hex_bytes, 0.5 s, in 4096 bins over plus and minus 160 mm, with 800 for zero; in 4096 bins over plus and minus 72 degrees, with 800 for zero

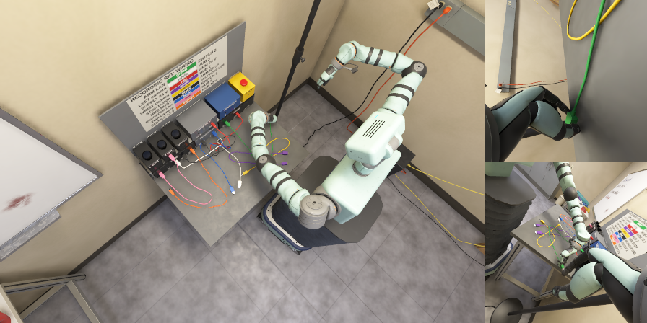R 472 1068 821, 0 100 0, -84 0 -54, 13, tips 12 21 105, 13 57 105, 5 36 62. L 233 1292 749, -3 82 57, -100 -1 -4, 12, tips 13 -22 105, 13 -57 106, 5 -36 62. Base. Camera 1304, 5 94 34, 100 -6 0

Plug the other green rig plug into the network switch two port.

800800800800800800D6C800800800800800800800800800800800800800800800FFF80B7797D281A8907D6800800800800800800
